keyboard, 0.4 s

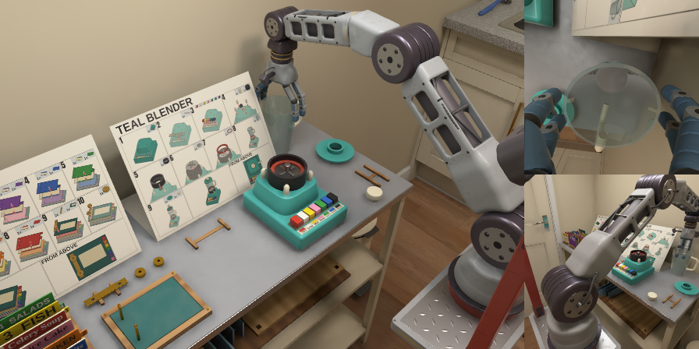R 68 779 1265, 0 100 0, -81 0 59, 119, tips 18 -68 147, 18 68 147, -18 68 147, -18 -67 147. Base. Camera 924, 2 63 77, 100 -2 0

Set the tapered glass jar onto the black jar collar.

> x19 thumb 0 11 0 index 0 -10 0 middle 0 -9 0 ring 0 10 0
